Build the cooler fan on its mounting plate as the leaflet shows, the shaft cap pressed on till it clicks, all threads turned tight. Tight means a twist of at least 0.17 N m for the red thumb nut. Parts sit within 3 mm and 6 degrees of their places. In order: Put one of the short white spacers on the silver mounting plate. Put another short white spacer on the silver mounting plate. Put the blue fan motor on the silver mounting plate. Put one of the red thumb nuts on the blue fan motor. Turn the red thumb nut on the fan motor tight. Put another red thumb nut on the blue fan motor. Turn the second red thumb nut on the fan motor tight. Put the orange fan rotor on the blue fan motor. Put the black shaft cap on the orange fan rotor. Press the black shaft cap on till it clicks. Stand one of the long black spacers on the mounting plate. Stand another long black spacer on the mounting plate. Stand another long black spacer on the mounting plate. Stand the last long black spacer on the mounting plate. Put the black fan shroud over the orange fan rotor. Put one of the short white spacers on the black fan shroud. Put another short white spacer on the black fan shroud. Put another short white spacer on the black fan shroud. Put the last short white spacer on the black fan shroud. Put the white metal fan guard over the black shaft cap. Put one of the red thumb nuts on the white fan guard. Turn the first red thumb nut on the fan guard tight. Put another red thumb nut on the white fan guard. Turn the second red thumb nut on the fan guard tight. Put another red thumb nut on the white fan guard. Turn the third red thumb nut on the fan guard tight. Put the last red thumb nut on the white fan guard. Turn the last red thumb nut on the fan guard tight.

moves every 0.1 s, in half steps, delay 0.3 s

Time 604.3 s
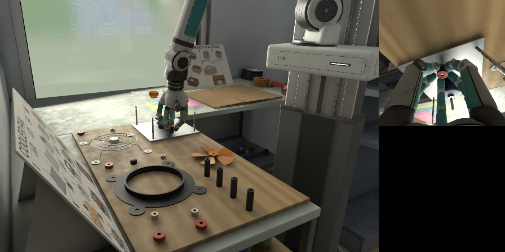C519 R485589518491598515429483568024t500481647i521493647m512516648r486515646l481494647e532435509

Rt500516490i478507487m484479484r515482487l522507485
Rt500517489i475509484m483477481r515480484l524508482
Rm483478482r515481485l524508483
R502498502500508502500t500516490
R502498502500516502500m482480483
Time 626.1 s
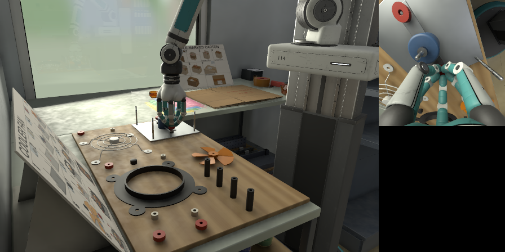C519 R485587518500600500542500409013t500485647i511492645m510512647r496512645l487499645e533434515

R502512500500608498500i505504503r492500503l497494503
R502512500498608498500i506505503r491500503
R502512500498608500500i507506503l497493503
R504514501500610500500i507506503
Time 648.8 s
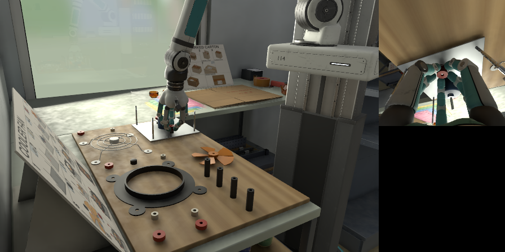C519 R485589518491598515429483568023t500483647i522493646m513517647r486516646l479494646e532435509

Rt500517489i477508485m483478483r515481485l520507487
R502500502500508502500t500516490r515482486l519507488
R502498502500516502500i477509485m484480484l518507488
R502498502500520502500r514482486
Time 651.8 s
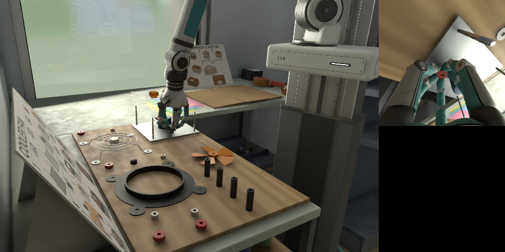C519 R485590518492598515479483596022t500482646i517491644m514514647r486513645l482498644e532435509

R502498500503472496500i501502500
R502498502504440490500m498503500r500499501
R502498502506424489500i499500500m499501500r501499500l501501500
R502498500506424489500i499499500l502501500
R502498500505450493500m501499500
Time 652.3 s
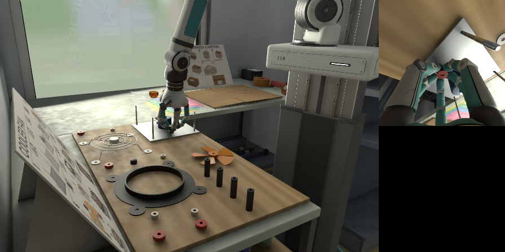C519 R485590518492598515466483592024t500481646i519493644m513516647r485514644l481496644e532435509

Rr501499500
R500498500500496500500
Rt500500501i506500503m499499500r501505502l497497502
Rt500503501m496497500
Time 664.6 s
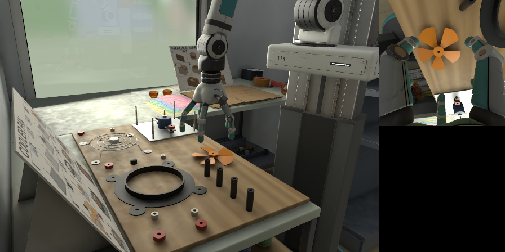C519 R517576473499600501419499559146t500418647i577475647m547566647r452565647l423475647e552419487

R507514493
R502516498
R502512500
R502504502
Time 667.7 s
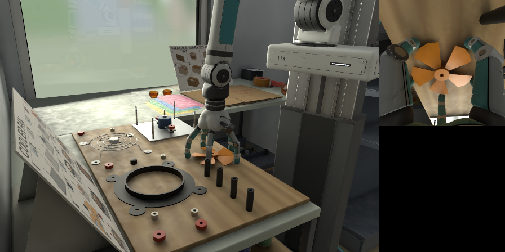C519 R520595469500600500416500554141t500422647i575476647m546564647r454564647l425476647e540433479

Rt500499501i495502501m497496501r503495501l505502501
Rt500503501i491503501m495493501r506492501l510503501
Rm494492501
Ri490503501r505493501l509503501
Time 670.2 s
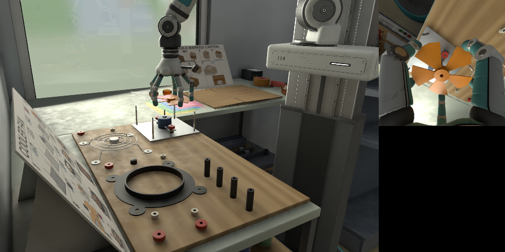C519 R481564526500600499403500476131t500426647i570477647m543559647r457559647l430477647e545422518

R497530506
R504520499
R504512499
R502506498
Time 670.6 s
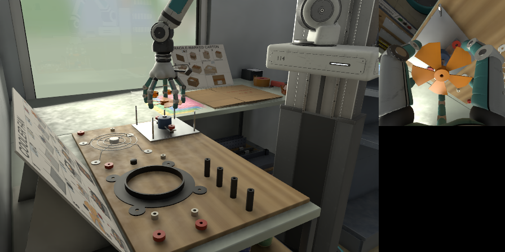C519 R477570532501600500405501468131t500426647i570477647m543559647r457559647l430477647e540427521

hold
hold
R504498501m495494501
hold
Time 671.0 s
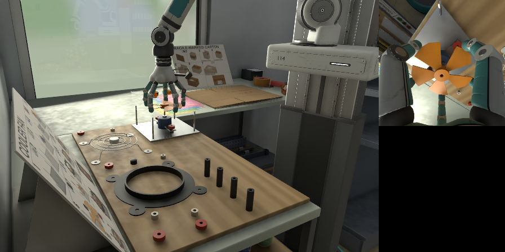C519 R477573532500600500405500468131t500426647i570477647m543559647r457559647l430477647e538429521

hold
hold
hold
R502498498
hold
R504498499
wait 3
R502498498502500500500
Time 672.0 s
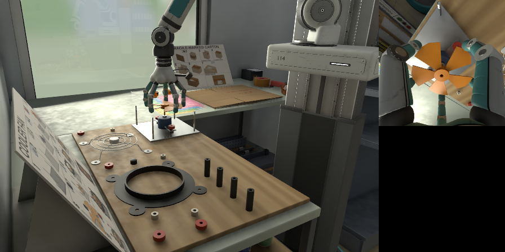C519 R477573532500600500405500468131t500426647i570477647m543559647r457559647l430477647e538429521

R500500498502500498500
R502502498
R502506500
R502506500
R502506500
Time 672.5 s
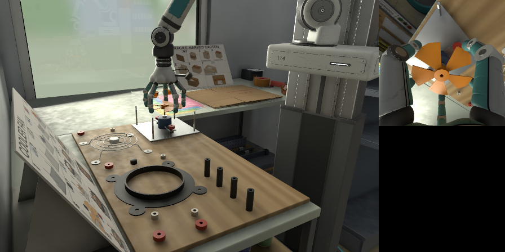C519 R477574532501600501405501468131t500426647i570477647m543559647r457559647l430477647e537430521

hold
Rm496494501
hold
hold
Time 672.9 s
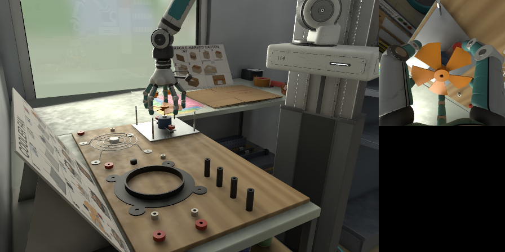C519 R477575532501600501405501468130t500426647i570477647m543559647r457559647l430477647e537431521

R502504500
R502512500l509503501
R502518500
R504520501
R504514499
R502508498t500502500i493502501m497496501r503495501l507502501
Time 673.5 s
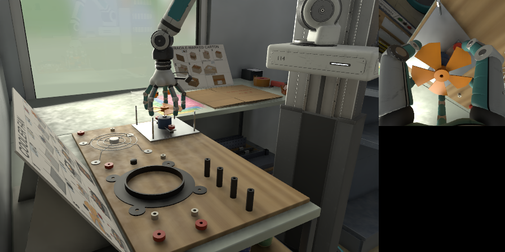C519 R477577532501600501405501468130t500426647i570477647m543559647r457559647l430477647e535432521

Rt500501500i498501500m499499500r501498500l502501500
R504500501t500499500i501500500m500501500r500501500l499500500
Rm501501500r500501500
Rt500499500i501500500r500501500
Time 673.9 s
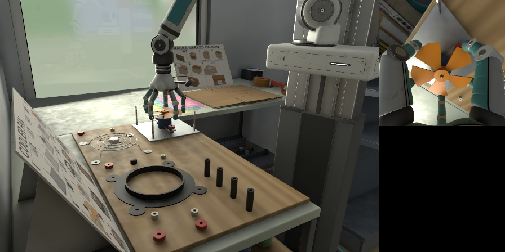C519 R477580532501600501405501468131t500426647i570477647m543559647r457559647l430477647e534434522

Rt500499500i501499500m501500500r499500500l499500500
Rt500497500i503499500m502502500r498502500l497499500
Rt500495500i505498500m503504500r496505500l494498500
Rm503504500l495498500
Ri503499500m502503500r498503500
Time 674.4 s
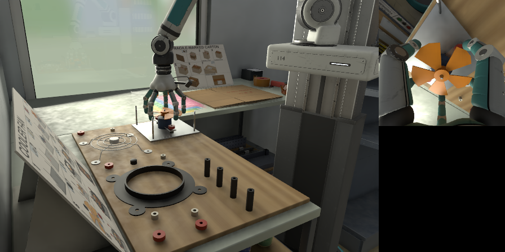C519 R477580532501600501405501468135t500424647i572477646m544560647r456561647l428477647e534434522

hold
hold
hold
hold
R502486500
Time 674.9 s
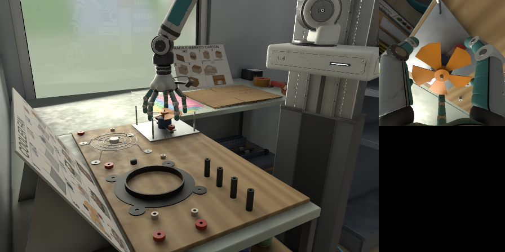C519 R477580532501600501405501468145t500419647i577475647m547565647r452565647l423475647e534434522

R502474498
R502464498
R501460494t500502500i498501500r501499500l502501500
R498460488500498500500t500506500i495502500m497497500r503497500l505502500
R497466479500494500500t500509500i492503500m495494500r505494500l508503500
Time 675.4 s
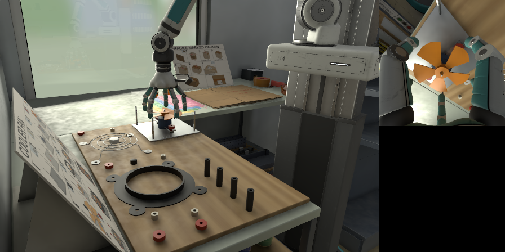C519 R477576532501600501405501468145t500419647i577475647m547565647r452565647l423475647e536431521

R497476471500492500500t500510500i490503500m494492500r506492500l509503500
R494484465500492500500t500508500i489503500m494491500r506491500l510503500
R492492460500492500500i489503500m494491500r507491500l511503500
R492498460500492500500t500504500i489503500m494491500r507491500l511503500
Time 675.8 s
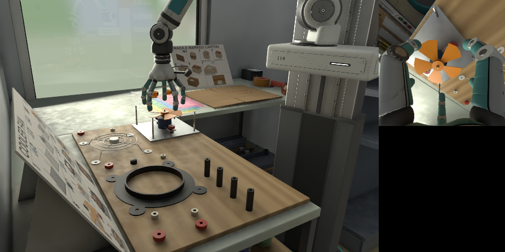C519 R476569528501600501406501465130t500428647i569478647m543559647r457560647l430478647e539427518

R492502460500492500500t500505500i489504500m494491500r507491500l511504500
R492504462500492502500t500507500i489504500m493491500r507491500l511504500
R492504462498492502500t500508500i489504500m493491500r507491500l511504500
R494502461498492500500t500508500i489504500m493491500r507491500l511504500
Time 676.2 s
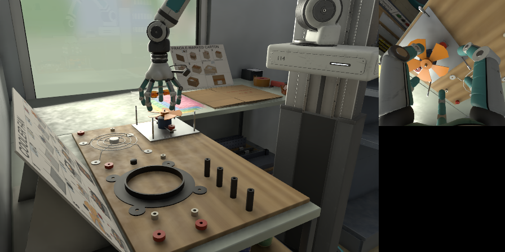C519 R474569519501600501409502459108t500435647i556482646m536549647r465549647l443481647e539428514

R494502461500490500500t500508500i489504500m493491500r507490500l511504500
R492502460500490500500t500509500i489504500m493491500r507490500l511503500
R492502462500492500500t500510500i489503500m493490500r507490500l512503500
R492502462500492502500t500511500i489503500m493490500r507490500l512503500
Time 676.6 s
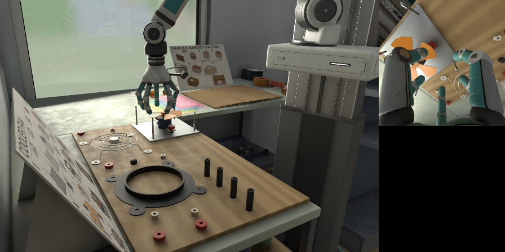C519 R473570512501600501411501454087t500443647i545486647m529539647r472539647l454486647e537429511

R494504461500492502500t500511500i489503500m493490500r507490500l512504500
R494502461498492500500t500511500i489504500m493490500r507490500l511504500
R492502462498490500500t500511499i495502499m496495499r503495499l505502499
R492502462500490500500t500511499i496502499m497495499r503496499l504502499
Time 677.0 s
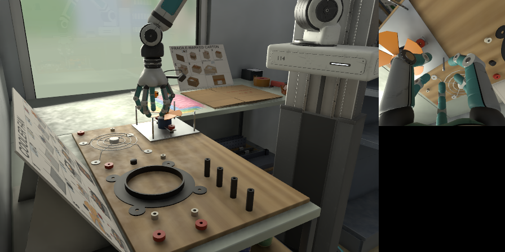C519 R470571502500600501415501448056t500458647i530490647m520527647r481526647l470490647e536430506

R494504461500492500500t500511500i498501500l502501500
R492504460500492500500t500505500
R492502462500492502500t500505500
R492502462498492502500t500503498i495501498m497496498r503496498l505501498
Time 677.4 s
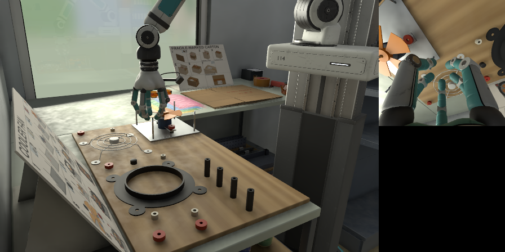C519 R468572494501600501418501442036t500471647i524493646m515520647r486520646l476493646e535432501

R492502462498492500500t500502500i499500500m499500500r500500501l501500500
R494504463500492500500
R492502460500490500500i502499501m501502501r499502501l498499501
R492502460500490500500
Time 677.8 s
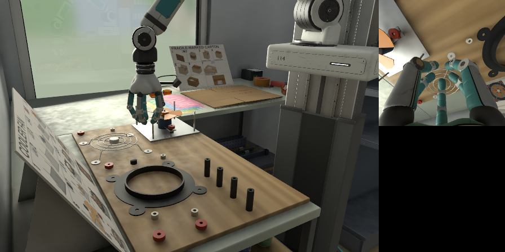C519 R466573485501600500422501438029t500476646i521493646m513518646r487518646l479493646e533435497

R494502463500492500500l499500500
R494504463498492502500
R492502462498492502500
R492502460500492500500
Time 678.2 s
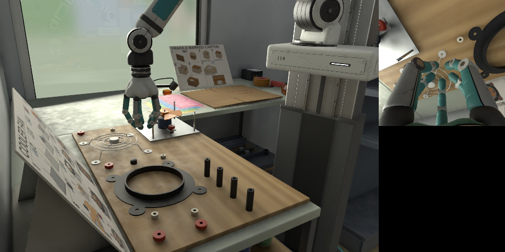C519 R464574477501600501426501433032t500476647i523493647m514519646r486520647l477492647e532437493

R492504460500492500500
R492504460500490500500
R492504462500490502500
R492504462498492502500
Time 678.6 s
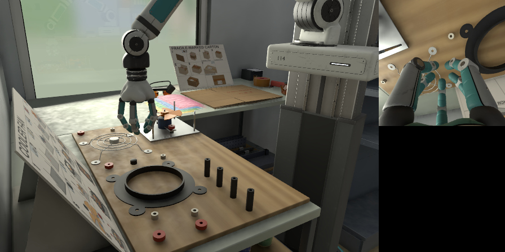C519 R462575468500600501431501428032t500476647i523492647m514519646r486520647l477493647e532440488

R491508466498492500500
R495514471500494500500
R499516482500496500500
R501514494
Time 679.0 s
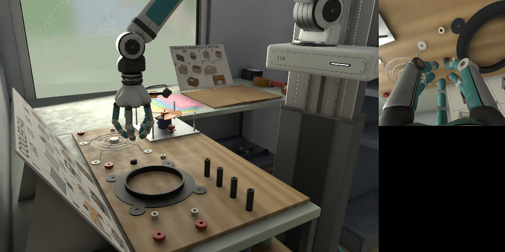C519 R460577460500600500435500424032t500476647i523492647m514519646r486520647l477493647e530444485

R502510502
R502504502
hold
hold
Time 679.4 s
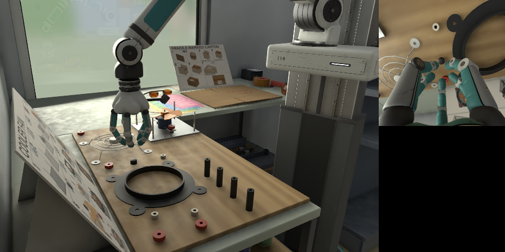C519 R460580457500600500437500422032t500476647i523492647m514519646r486520647l477493647e529447483

hold
R502508502
R500522502
R500540502
R500552500
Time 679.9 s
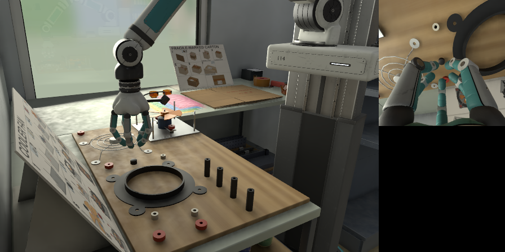C519 R460580457500600500437500422032t500476647i523492647m514519646r486520647l477493647e529447483

R500548500
R502536500
R500524502
R502518502
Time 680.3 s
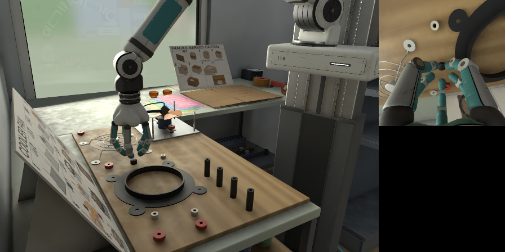C519 R460591457501600500437501422032t500476647i523492647m514519646r486520647l477493647e526455482

R502510502
R502502500
hold
Rt500502500i498501500m499499500r501498500l502500500
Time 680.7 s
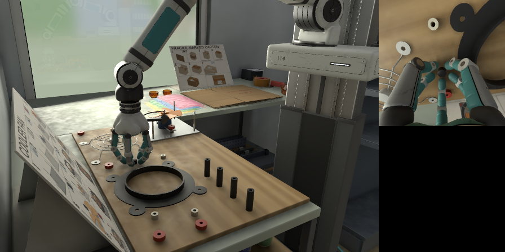C519 R459595458500600500437500422032t500476647i523492647m514519646r486520647l477493647e525458481

Rt500506500i495502500m497496500r503496500l505502500
Rt500509500i492503500m495493500r505493500l508503500
Rt500510500i490503500m494491500r506491500l510503500
Rt500506500i494502500m497496500r503495500l505502500
Rt500502499i496501499r501498499l502500499
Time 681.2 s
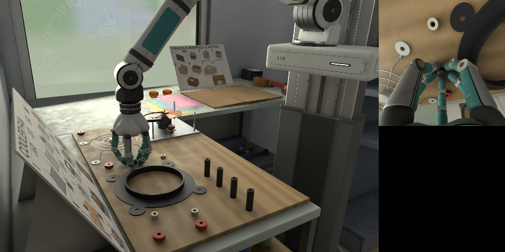C519 R459595457500600500437500422023t500481647i519494647m512516647r488517647l481494647e525458481

Rt500505497i494502496m496495496r504494496l506502496
Rt500508495i490503493m493490493r507490493l511503493
Rt500510494i488504492m492488492r509488492l513504492
Rt500509495r508489492
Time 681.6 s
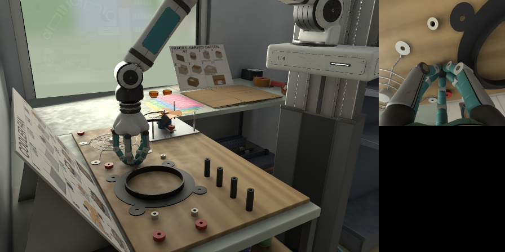C519 R459595457500600500437500422017t500485648i515495648m510514648r490514648l484495647e525458481

Rl512504494
Rr507489493
Rm492490493
hold
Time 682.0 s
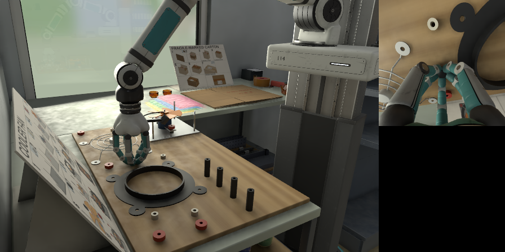C519 R460595457500600500437500422015t500486646i514495646m510513647r491513647l486495646e525458481

hold
hold
R500498502
hold
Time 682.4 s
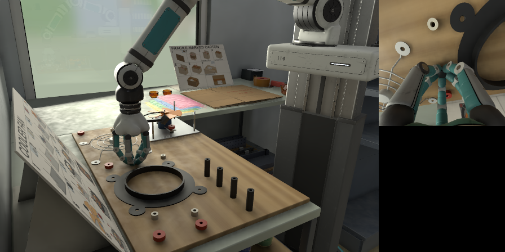C519 R460595457500600500437500422015t500486647i514495646m509513647r491513646l485495647e525458481

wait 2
R502484500
R502468502
R503442507
R506424515
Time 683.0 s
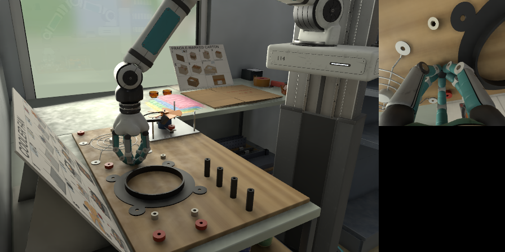C519 R459595458500600500437500422015t500486647i514495646m509513647r491513646l485495647e525457482

R510416536
R517422561
R523444583
R525468597
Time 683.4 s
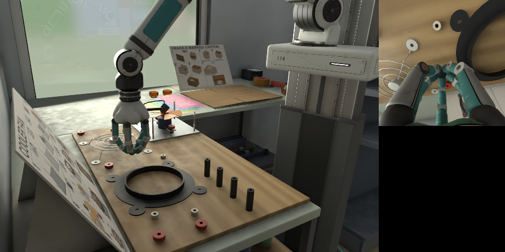C519 R460585459500600500437500423015t500486647i514495646m509513647r491513646l485495647e528450483

R526484603
R528490604
R530492604
R528490604
